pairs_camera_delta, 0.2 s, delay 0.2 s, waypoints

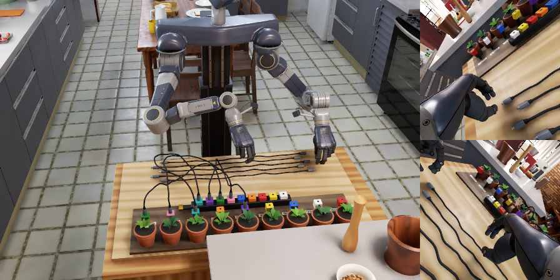R 145 68 1707, 5 84 54, 42 47 -78, 26, tips 15 26 124, 24 67 126, 6 67 125, -10 40 66, -22 39 60. L 439 76 1730, 1 82 57, -9 -57 82, 17, tips 15 -31 125, 24 -62 126, 6 -63 125, -10 -40 66, -22 -39 59. Base. Camera 1125, -2 -83 -56

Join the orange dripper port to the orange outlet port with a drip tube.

R: position x=-1 y=+0 z=+0 rotation rx=+0.7 ry=+0.5 rz=+0.1 thumb thumb_x=+0 thumb_y=+0 thumb_z=+0 index index_x=+0 index_y=+0 index_z=+0 middle middle_x=+0 middle_y=+0 middle_z=+0 ring ring_x=-1 ring_y=+0 ring_z=+0 little little_x=+0 little_y=+0 little_z=+0 | L: position x=-9 y=+13 z=+8 grip=-1 thumb thumb_x=-1 thumb_y=+0 thumb_z=+0 index index_x=+0 index_y=+0 index_z=+0 middle middle_x=+0 middle_y=+0 middle_z=+0 ring ring_x=+0 ring_y=+0 ring_z=+0 little little_x=+0 little_y=+0 little_z=+0 | base forward=+0 left=+0 turn_left=+0.0
